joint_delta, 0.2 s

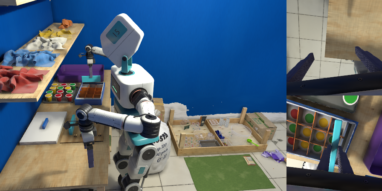R joints 92 114 -80 87 -91 102 -18, 193 -684 153, 0 1 -100, -16 -99 -1, 19. L joints 130 73 -123 117 -77 90 -139, 380 349 162, 0 0 -100, 0 -100 0, 128. Torso joints 388. Base. Camera 462 1201 956, -35 -81 -47, -93 37 5

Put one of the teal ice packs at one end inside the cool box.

R498492493422482489493481 L502500501499502503499500 T498 B500500500
